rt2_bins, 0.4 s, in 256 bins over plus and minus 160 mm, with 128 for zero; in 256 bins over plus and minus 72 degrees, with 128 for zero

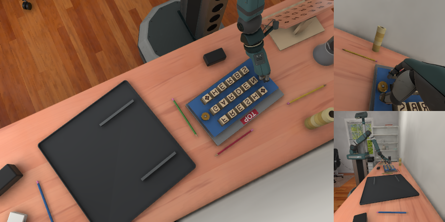R -25 556 819, -28 8 -96, 27 96 0, 28, tips 12 17 124, 17 76 125, 6 44 68. Base. Camera 477 768 1849, -10 -22 -97, -90 44 0

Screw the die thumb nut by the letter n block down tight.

0 131 111 180 127 122 136 183 128 130 128 128 128 128 128 127 130 128 128 128
